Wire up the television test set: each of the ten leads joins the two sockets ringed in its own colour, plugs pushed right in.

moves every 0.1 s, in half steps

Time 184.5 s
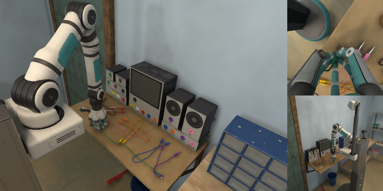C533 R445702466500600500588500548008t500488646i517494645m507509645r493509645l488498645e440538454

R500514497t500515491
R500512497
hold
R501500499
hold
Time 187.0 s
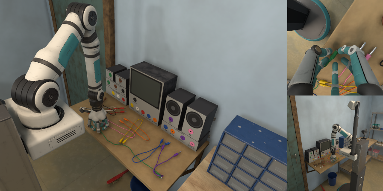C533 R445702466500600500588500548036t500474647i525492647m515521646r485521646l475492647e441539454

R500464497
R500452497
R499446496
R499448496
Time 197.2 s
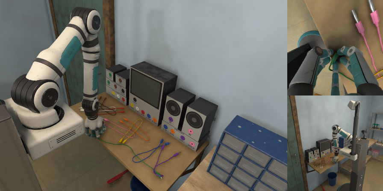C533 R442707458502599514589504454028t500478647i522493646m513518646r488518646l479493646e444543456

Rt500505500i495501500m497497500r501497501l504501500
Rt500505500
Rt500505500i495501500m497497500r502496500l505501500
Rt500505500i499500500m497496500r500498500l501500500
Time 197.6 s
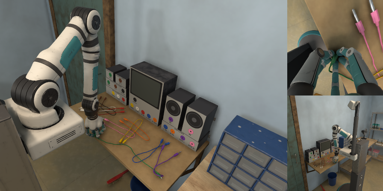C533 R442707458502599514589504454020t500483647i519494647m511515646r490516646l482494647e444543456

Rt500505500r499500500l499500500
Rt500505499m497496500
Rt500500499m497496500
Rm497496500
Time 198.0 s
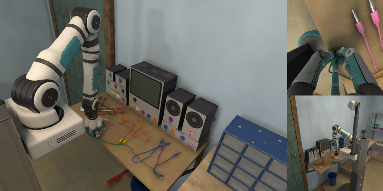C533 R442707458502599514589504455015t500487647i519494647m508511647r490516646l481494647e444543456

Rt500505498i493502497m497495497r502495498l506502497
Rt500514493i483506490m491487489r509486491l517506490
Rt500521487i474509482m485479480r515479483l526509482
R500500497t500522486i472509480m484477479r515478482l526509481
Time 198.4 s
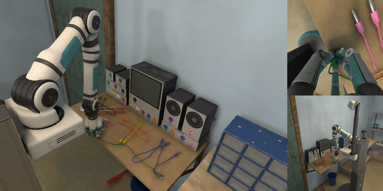C533 R442707458502599514589504455010t500488646i516495646m506510646r492513644l486495644e444543456

Rl524509483
Rt500520487i473508481
hold
hold
R500498497499498499500
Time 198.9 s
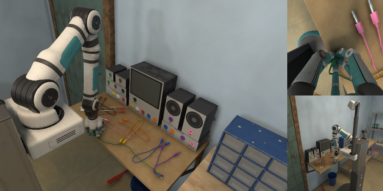C533 R442707458502599514589504455009t500489646i516496646m506510646r493513644l487495644e444543456

R501492501499496499500
R503482509496490499500
R501472518494480497500
R495470530492466497500
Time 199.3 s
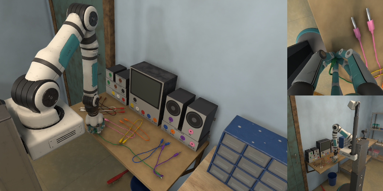C533 R442703461503599511594501466009t500489646i513497644m506510646r493513644l487494644e441539454

R489472535489456497500
R484478538487452498500
R478484541489452500500
R474488539490456501500
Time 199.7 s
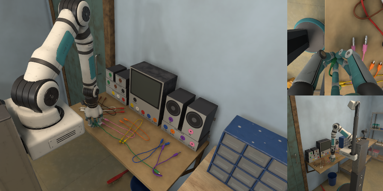C533 R438699470501600503600499501009t500489646i513497644m505510646r493513644l487494644e434535454

R472490540493460501500
R470494540496466501500
R467496540499472501500
R465498539501480501500
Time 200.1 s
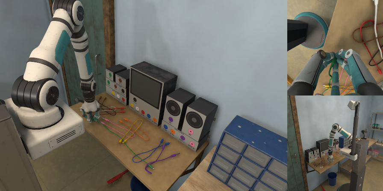C533 R431698480500600500597500526009t500489646i513497644m505510646r493512644l487494644e428536456

R467500538501484501500
R473500529500490500500
R480500522
R487498512501498501500
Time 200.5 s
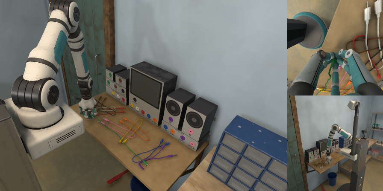C533 R425698487500600500595500532009t500489646i513497644m505510646r493512644l487494644e423537458

R493498504
hold
hold
hold
R500496494500498500500
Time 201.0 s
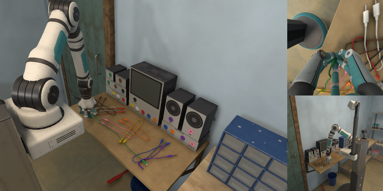C533 R425698487500600500595500532009t500489646i513497644m505510646r493512644l487494644e422538458

R500496492500494500500
R500504492501488499500
R500512492501486499500
R500512494
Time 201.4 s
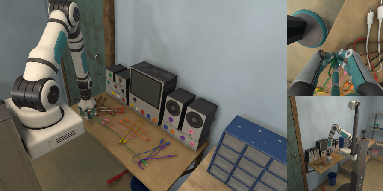C533 R425699486500600500592500539009t500489646i513497644m505510646r493512644l487494644e422538458

R500510497500498500500
R500510497
R500512497
R500514497
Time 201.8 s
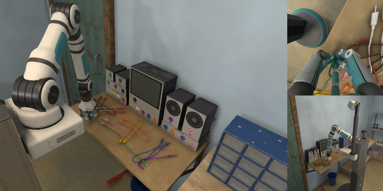C533 R425702486500600500592500540009t500489646i513497644m505510646r493512644l487494644e422541460

R500514497
R500510497
R501506499
R500502497
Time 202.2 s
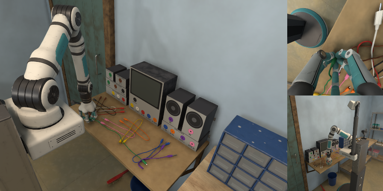C533 R425705486500600500592500540009t500489646i513497644m505510646r493512644l487494644e422543462

hold
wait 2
Rt500510494i488503492m492487491r507489493l512505493
Rt500501500i499500500m500499500r500499500l501500500
Rt500499500i501500500m500501500r500501500l499500500
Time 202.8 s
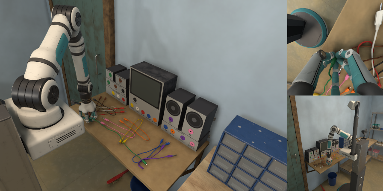C533 R425705486500600500592500540011t500488646i513497644m506511646r492513644l487494644e422543462

hold
Rt500500499i501500499m500500499r500500499l500500499
Rt500499499m501500499r499500499l499500499
Rt500495499i505498500m503504499r497503500l495499500
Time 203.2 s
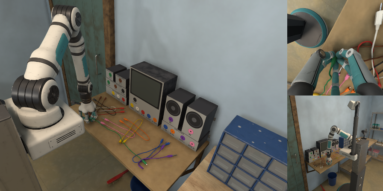C533 R425705486500600500592500540014t500486646i515497644m507513646r491515644l485493644e422543462

Rt500487500i510495501m508509500r492509501l488498501
Ri510495502r492510502l488498502
Rr494507502
Rt500498501i502499502m503502501r497502502l497500502
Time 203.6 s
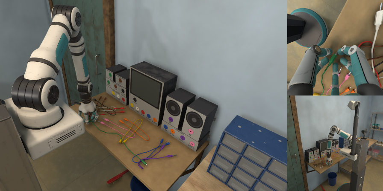C533 R425705486500600500592500540037t500474646i524492646m514521646r484523646l474491645e422543462

Ri500500501r500500501
Rr501498500l501501500
Rl502501500
R500496497r501498500
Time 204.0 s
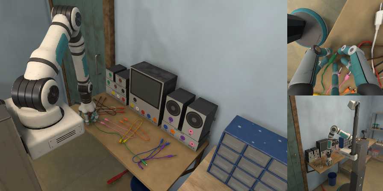C533 R425705486500600500592500540037t500474647i525492647m515521647r484523647l474492646e422543462

R500494497r501498500l501500500
R500490497
R500484497
R501472499
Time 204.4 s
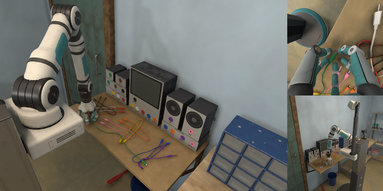C533 R425703486500600500592500540036t500474647i525492647m515521647r485521647l475492647e422541461

R501456499
R500448497
R499444496
R500456497
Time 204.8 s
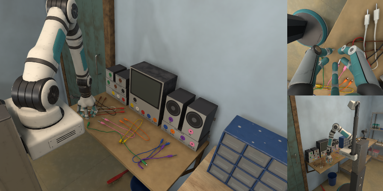C533 R425693486500600500592500540036t500474647i525492647m515521647r485521646l475492646e422533454

R500478497
hold
hold
hold
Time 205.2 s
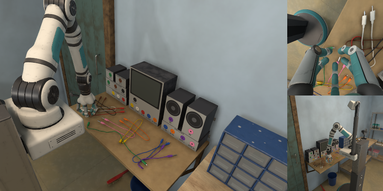C533 R425690486500600500592500540036t500474647i525492647m515521647r485521646l475492646e421531452

hold
R506494500
R515486505503504500500
R538474505507514499500
R561464503511524497500
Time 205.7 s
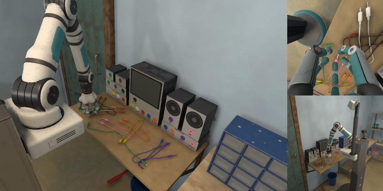C533 R429687487501600503593499536036t500474647i525492647m515521647r485521646l475492646e424529450

R581462492514534497500
R591464476514540497500
R594466465514544497500
R593470461514546497500
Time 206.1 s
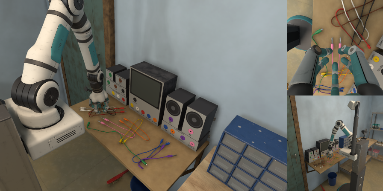C533 R448679484504599513600495506036t500474647i525492647m515521647r485521646l475492646e433522440

R593474455513546496500
R590478452513544496500
R577482456511538497500
R566484462510532496500
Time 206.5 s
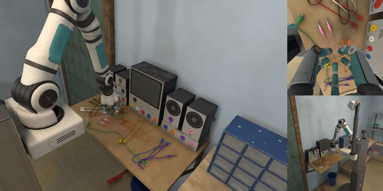C533 R467675475512597520596494473036t500474647i525492647m515521647r485521646l475492646e441518431

R564486463510530496500
R574484456510534496500
R583484448511538495500
R573486452511534497500
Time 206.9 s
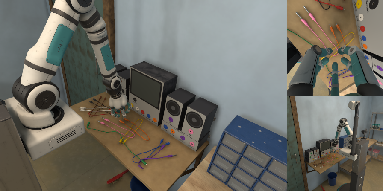C533 R483671467520595523585494448036t500474647i525492647m515521647r485521646l475492646e447517424

R554488464511526500500
R546490470510520502500
R543490470511520503500
R547488471511522503500
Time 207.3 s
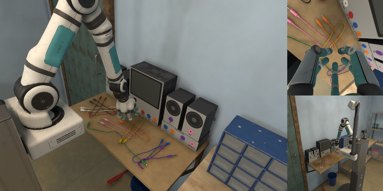C533 R494670460524593527575500434036t500474647i525492647m515521647r485521646l475492646e451516419

R549488470511524506500
R550486468510522507500
R550486466508522506500
R556486463507520504500
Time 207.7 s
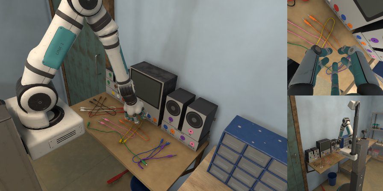C533 R505667454524592530562509422036t500474647i525492647m515521647r485521646l475492646e455516413

R562486460506516503500
R572482456506516500500
R580480451506518494500
R576480452504520493500
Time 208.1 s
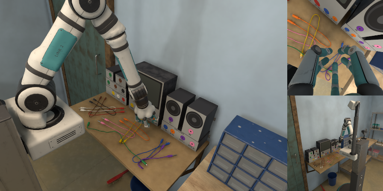C533 R521664444528591531551513415036t500474647i525492647m515521647r485521646l475492646e460517406

R562480460504522493500
R540484472504516496500
R520488486503508497500
R507492496
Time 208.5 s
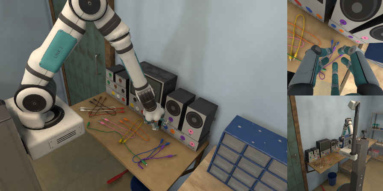C533 R531661438534589530542514410036t500474647i525492647m515521647r485521646l475492646e462517403

hold
hold
hold
R497498497
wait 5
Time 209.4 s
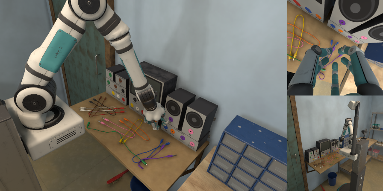C533 R532661438535589530542514410036t500474647i525492647m515521647r485521646l475492646e461517403

R497496500
hold
hold
R502496493499500499500t500501500i499500500
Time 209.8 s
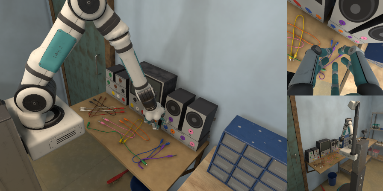C533 R531660439535589530542514410036t500474647i525492647m515521647r485521646l475492646e461517403

R506496486t500503500i497501500m498497500r502497500l504501500
R513506476499504499500t500504498i495501498m497496498r503496498l504502498
R518518469500512500500t500510495i486504493m491488493r509488493l514505493
R515522472499514499500t500501500i499500500m499499500r501499500l501501500
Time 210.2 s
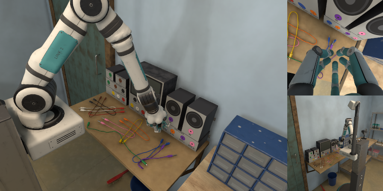C533 R535663433537589527537513408019t500481644i516495643m510514643r490514643l483495643e463518402

R512520478497510497500t500503499i496502498m497496498r503496498l504501498
R509518483494508497500t500508496i489504494m493490494r507491494l511503494
R507516485492508497500t500498501i503499502m502502502r498502502l497499502
R507516485492508497500t500495503i507497504m505506504r496506504l494498504
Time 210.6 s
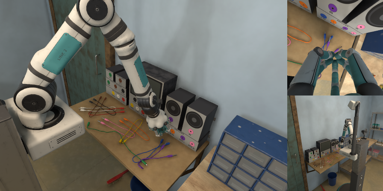C533 R537667430540589520531508405015t500483644i514495643m508512643r491512643l485495643e467521403

R506516483492508500500i510497505
R507514485493508501500
R507516485494510503500m501502501
R513530476497516508500
